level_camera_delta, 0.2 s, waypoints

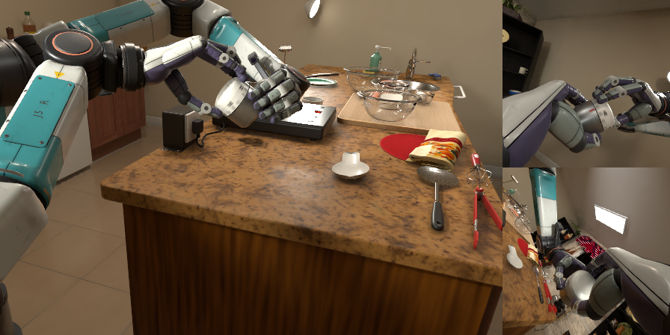R -33 131 633, 79 60 13, 48 -73 49, 54, tips 15 13 123, 22 83 123, 4 82 123, -12 74 120, -28 76 108. L -1 151 639, -66 31 -69, -48 52 70, 55, tips 15 -12 123, 21 -83 123, 4 -82 123, -13 -75 120, -28 -76 108. Camera 1318, 2 37 93, 100 -5 0

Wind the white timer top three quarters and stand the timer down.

R501499500541532506485t502532491i499477497m501485497r500500500l500500500 L499499500500500500485t503475494i500517499m501513497r500500500l500500500
